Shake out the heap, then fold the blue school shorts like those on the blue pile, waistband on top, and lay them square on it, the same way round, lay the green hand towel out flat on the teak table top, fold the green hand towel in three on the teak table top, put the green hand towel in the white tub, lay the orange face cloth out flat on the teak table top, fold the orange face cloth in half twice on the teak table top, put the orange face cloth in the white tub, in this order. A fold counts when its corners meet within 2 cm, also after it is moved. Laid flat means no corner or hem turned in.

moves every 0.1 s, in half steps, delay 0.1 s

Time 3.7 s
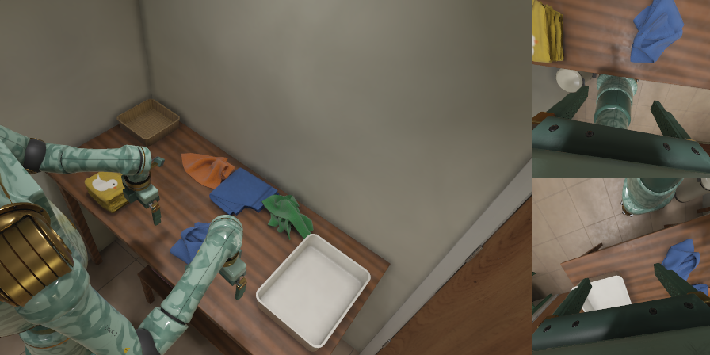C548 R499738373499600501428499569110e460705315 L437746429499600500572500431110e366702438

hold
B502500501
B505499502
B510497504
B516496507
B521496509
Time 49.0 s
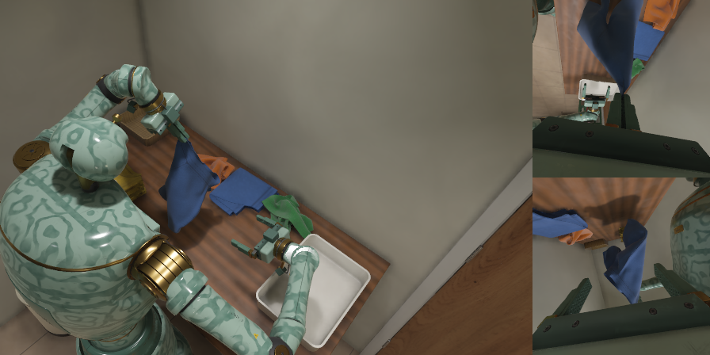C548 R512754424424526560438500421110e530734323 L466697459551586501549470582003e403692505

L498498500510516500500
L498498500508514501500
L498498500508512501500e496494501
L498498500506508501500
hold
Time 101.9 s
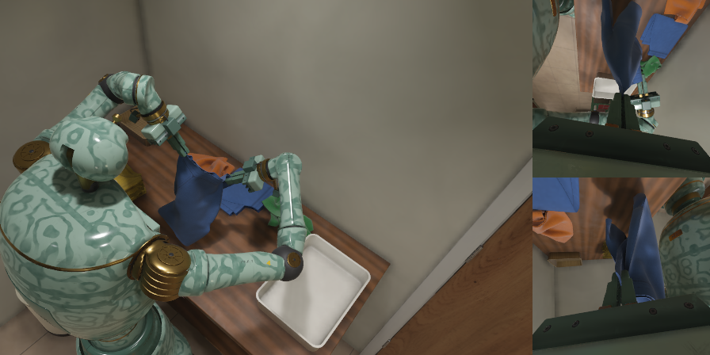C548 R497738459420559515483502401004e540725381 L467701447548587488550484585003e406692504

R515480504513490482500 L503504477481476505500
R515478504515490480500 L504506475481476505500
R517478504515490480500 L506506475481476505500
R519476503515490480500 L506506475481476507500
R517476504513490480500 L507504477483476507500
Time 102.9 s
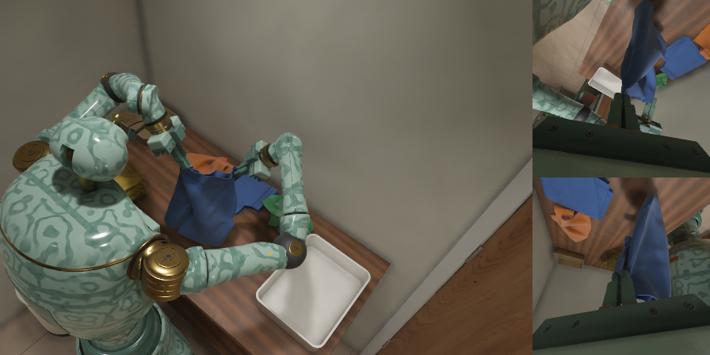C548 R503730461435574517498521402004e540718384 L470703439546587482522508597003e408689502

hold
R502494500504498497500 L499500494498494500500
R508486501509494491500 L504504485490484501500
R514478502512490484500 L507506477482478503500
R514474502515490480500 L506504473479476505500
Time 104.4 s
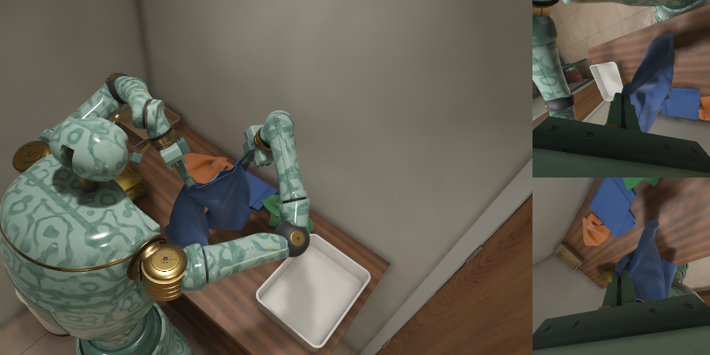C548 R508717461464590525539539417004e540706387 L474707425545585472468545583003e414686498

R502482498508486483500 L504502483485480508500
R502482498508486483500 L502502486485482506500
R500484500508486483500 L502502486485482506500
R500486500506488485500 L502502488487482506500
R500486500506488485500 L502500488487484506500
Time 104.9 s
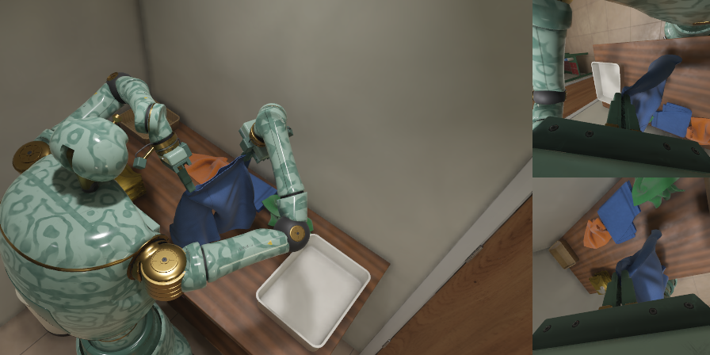C548 R509713461475593527555537425004e540702389 L475708421545583469450553569003e415685497

R500486498506488485500 L500500488487486506500
R500486498506488487500 L500500488489486506500
R500488500506490489500 L500500490489486506500
R502488500506490489500 L502500490489488506500
R502490500504492489500 L501500492491488505500
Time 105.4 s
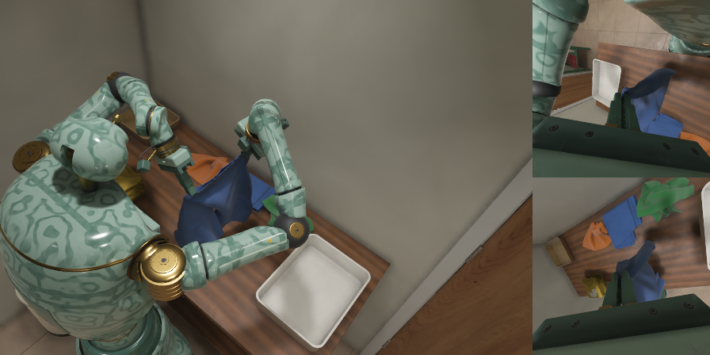C548 R509709461484594530567533434004e539700389 L476708418545582466439556556003e415684496

R500492500504494489500 L499500492491490505500
R500494500
hold
hold
hold
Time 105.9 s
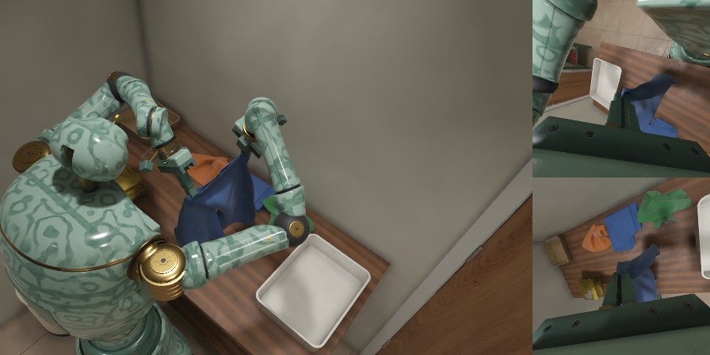C548 R509708461487594531571531437004e539699390 L476708418545582465435557550003e415684496

hold
hold
hold
hold
hold
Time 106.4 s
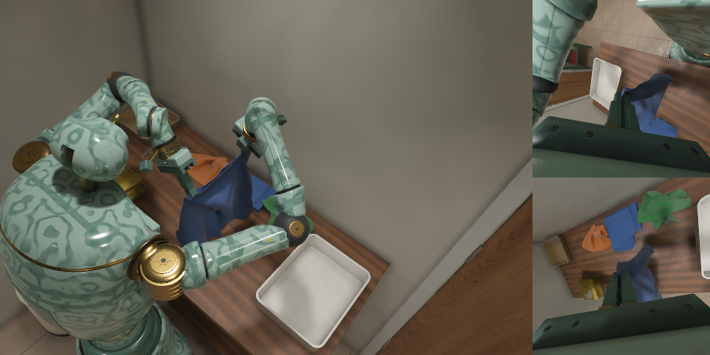C548 R509708461487594531571531437004e539699390 L476708418545582465435557550003e415684496

hold
hold
R491476505 L493476505
R481452509 L486452512
R477444511 L480446515500500500500
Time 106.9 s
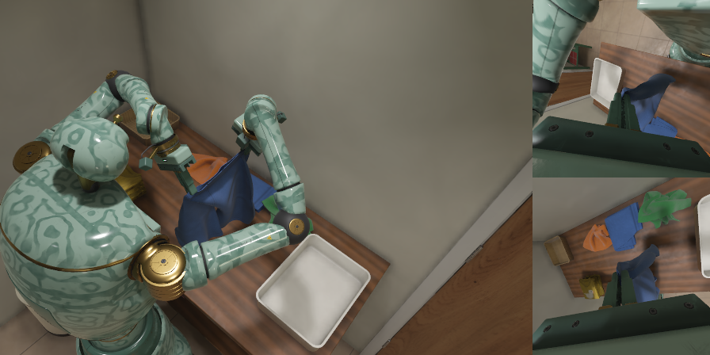C548 R507704462487594531571531436004e538695391 L475703419545582465435557550003e413681496

R479452511 L480452513
R489472508 L489470508
R502506500 L502506498
R529596479e526590472 L529596479
R544652467e535638448 L544652467
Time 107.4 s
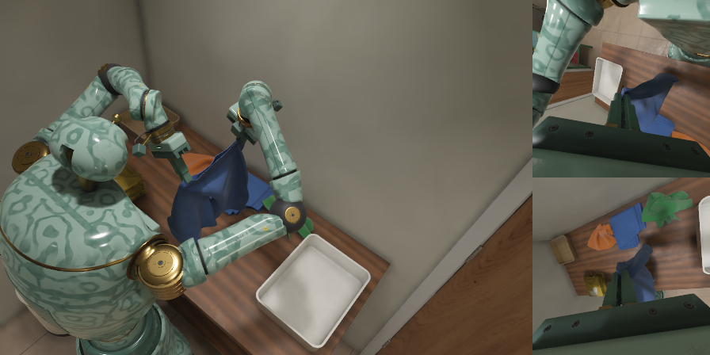C548 R506705462487594531571531436004e538697391 L475705420545582465435557551003e413682497

R513534492e507530491 L513532490e514526500
R467376525e472396543 L465378523e460428502
R451370526 L449376524
R479464505 L476466504
R535596479 L535594479
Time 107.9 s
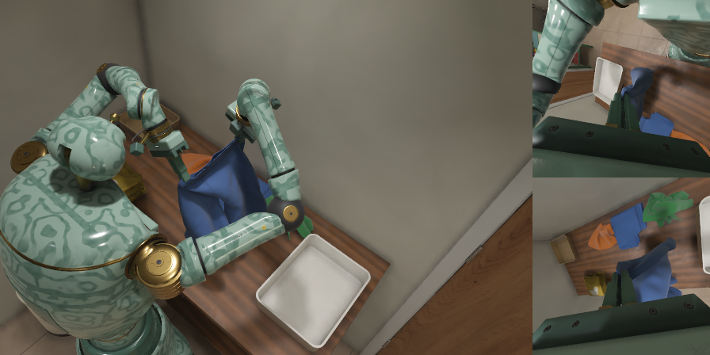C548 R503698463488594531571530436004e536691394 L471698421546582465436558550003e410678497

R561670464 L561668464
R529604479 L527600478
R486494502 L484494502
R473460510 L471464510
hold
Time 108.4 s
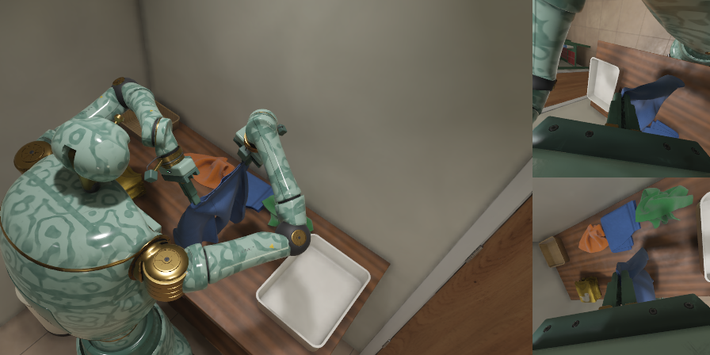C548 R507714460487594532571531437004e540704388 L475714418546582465436557551003e416688497

R506502499
hold
hold
hold
hold
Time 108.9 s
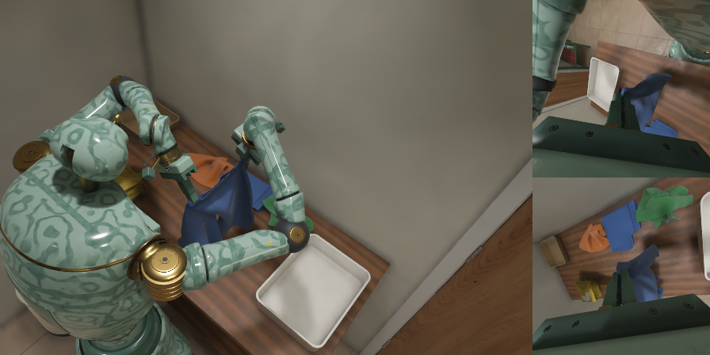C548 R508715460487594531571531436004e540704389 L476714418545582465435557551003e416688497

hold
hold
L498498498
hold
hold
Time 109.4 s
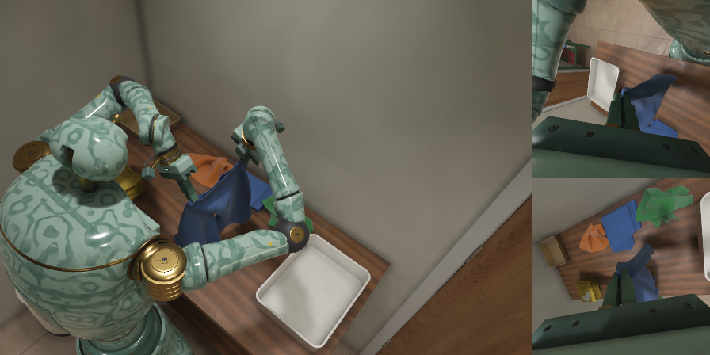C548 R508715460487594531571531436004e540704389 L476715418545582465435557551003e416688497

hold
hold
hold
hold
R500498500
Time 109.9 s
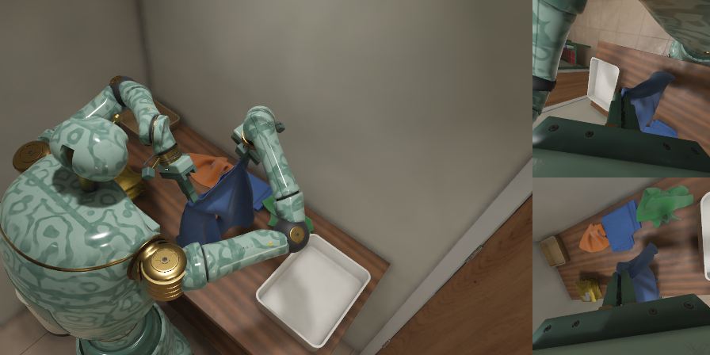C548 R508715460487594531571531436004e540704389 L476715418545582465435557551003e416688497

hold
hold
hold
hold
hold
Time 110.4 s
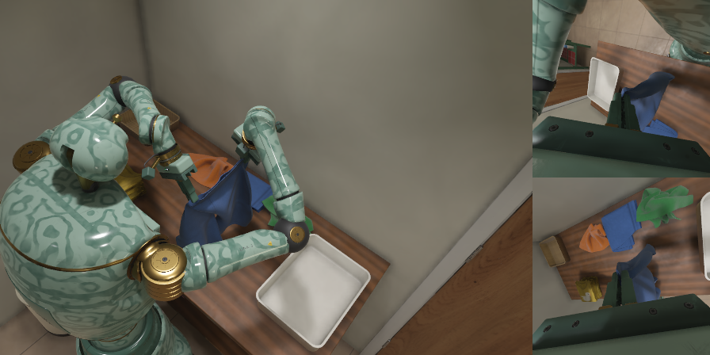C548 R508715460487594531571531436004e540704389 L476715418545582465435557551003e416688497

hold
hold
hold
hold
hold
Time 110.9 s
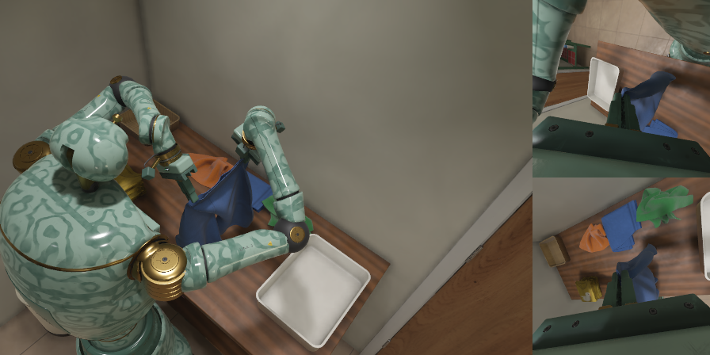C548 R508715460487594531571531436004e540704389 L476715418545582465435557551003e416688497

hold
hold
hold
hold
hold
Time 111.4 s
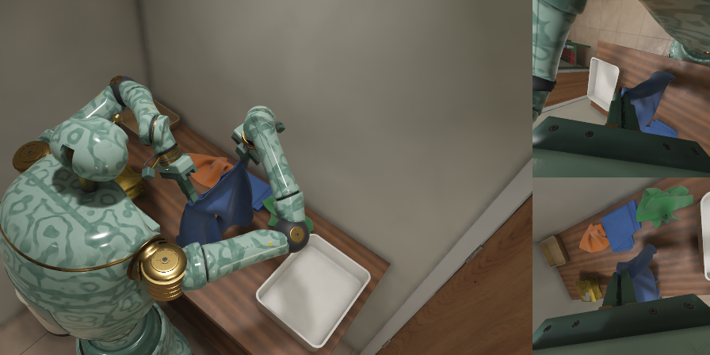C548 R508715460487594531571531436004e540704389 L476715418545582465435557551003e416688497

hold
hold
hold
hold
hold
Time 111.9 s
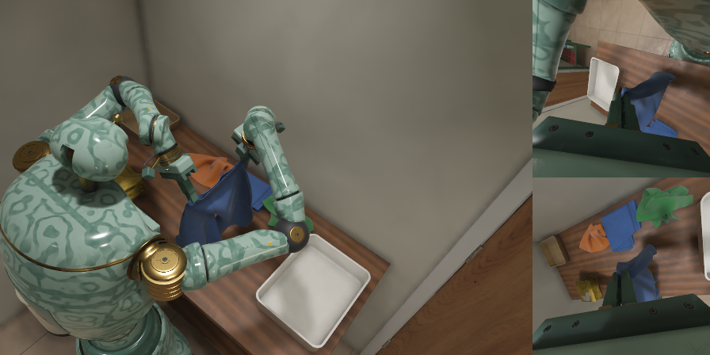C548 R508715460487594531571531436004e540704389 L476715418545582465435557551003e416688497

hold
hold
hold
hold
hold
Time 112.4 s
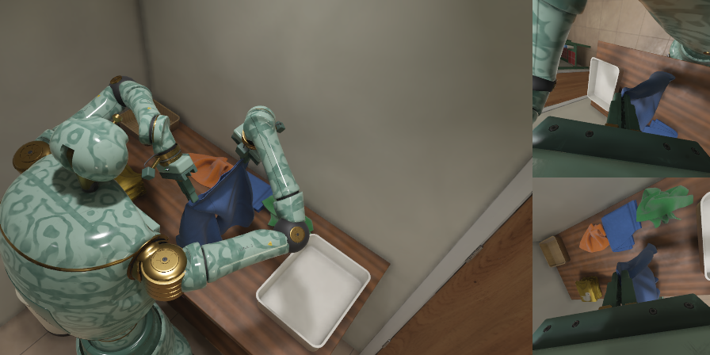C548 R508715460487594531571531436004e540704389 L476715418545582465435557551003e416688497

hold
hold
hold
hold
hold
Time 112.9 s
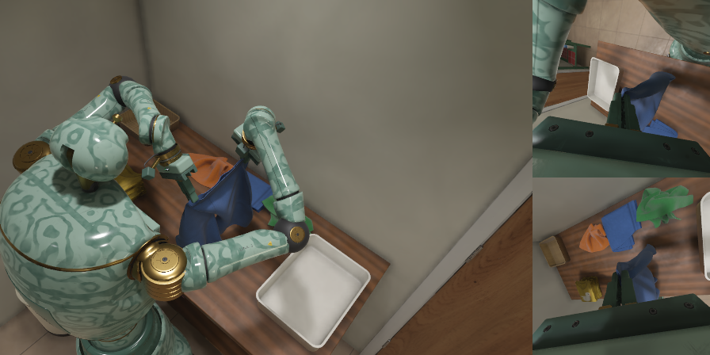C548 R508715460487594531571531436004e540704389 L476715418545582465435557551003e416688497

hold
hold
hold
hold
hold
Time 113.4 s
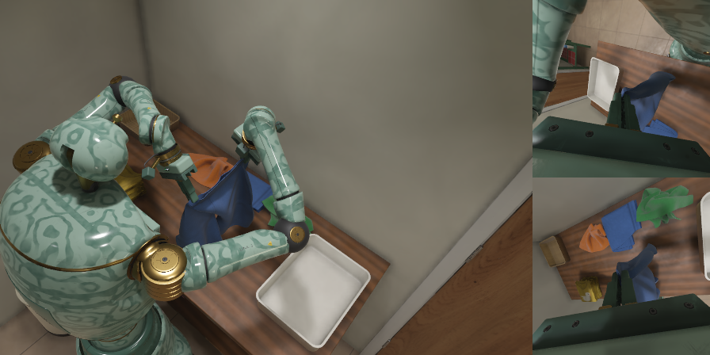C548 R508715460487594531571531436004e540704389 L476715418545582465435557551003e416688497

hold
R502498498 L499498496
R512500486497498496500 L512500486498500498500
R524500472495498491500 L524502474495500495500
R531502465494498489500 L531502465493500493500
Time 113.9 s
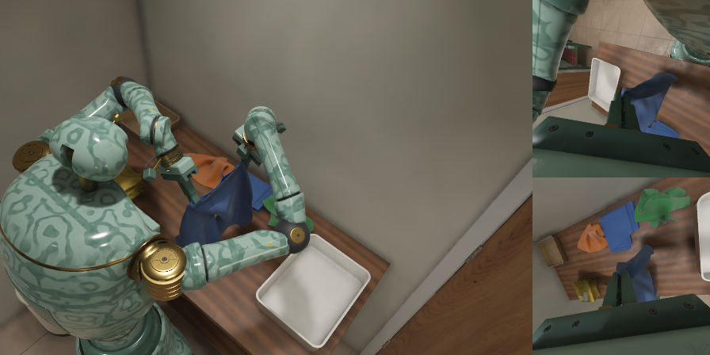C548 R511715457490595529572527436004e541703386 L479715415546581464436559550003e418689495

R533506465492498489500 L531504463493500493500
R533508465492498487500 L531508465495500493500
R531508465492498485500 L531510465495500493500
R531512465492496485500e507486469 L529512463493500491500
R529518465490496487500e507486467 L529516465493500491500
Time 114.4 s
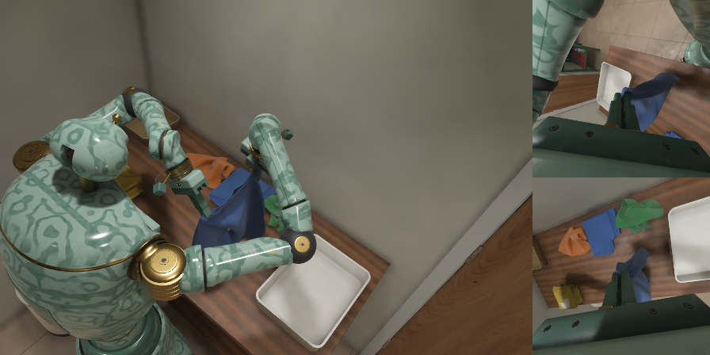C548 R520718448501598522576514437004e543700377 L488717406552576460441565547003e426694490

R531528465490498489500e507494465 L531528465493500491500
R531540465489498494500e507506465 L531540463493500491500e527558478
R527552468489498494500 L525552468491500491500
R520558475489498494500 L518558475493500491500
R504560489491498495500 L505562491
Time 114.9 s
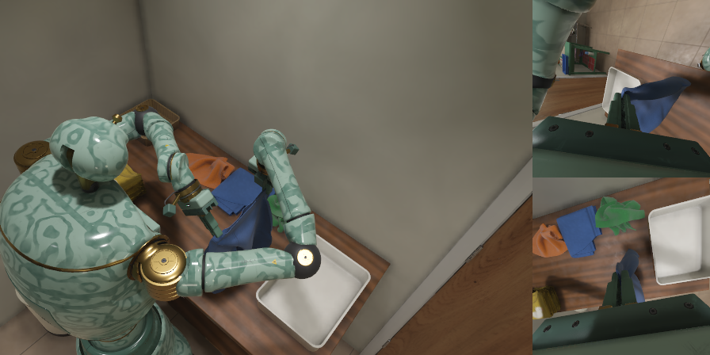C548 R528730439507599512578502438004e545703369 L496729397557569455446573542003e432709485

R490560503496498499500 L491560505
R474562518496498501500 L474562518500500502500
R464562528496500503500 L465564525503500506500
R460560530 L460562530503500506500
R458558531 L458560531505500505500
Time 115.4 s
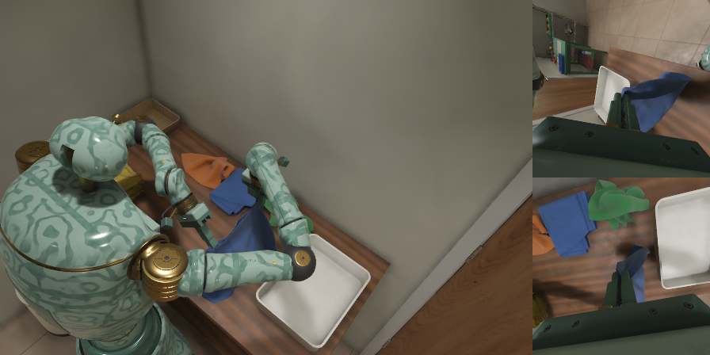C548 R521747444507599508579500438004e543713375 L489747402556570456445571543003e425720490

R458556531500500500500 L456556531505500505500
R456554533e480544543 L454556533503500506500e453536525
R453552537500500500500 L453554535503500506500e449536526
R449550538 L451552538505500505500e447530526
R449550538 L449550538505500505500
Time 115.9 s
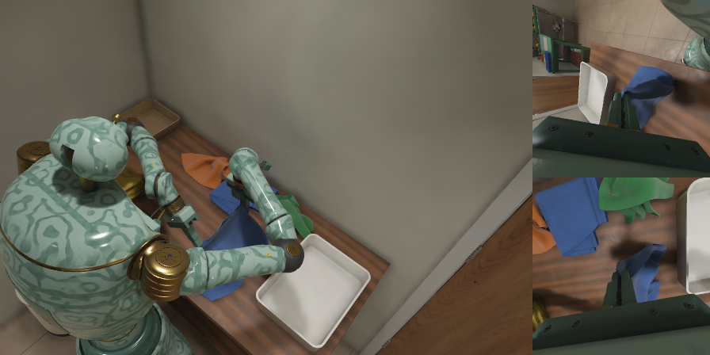C548 R509762454506599508579500438004e538724387 L477762412553574459442567546003e412729497

R449550538 L449550536503500506500
R449548538 L449548536503500506500
R451546536502500500500 L451548538
R453546535 L451546538503500504500
R451544538504500497500 L451544536
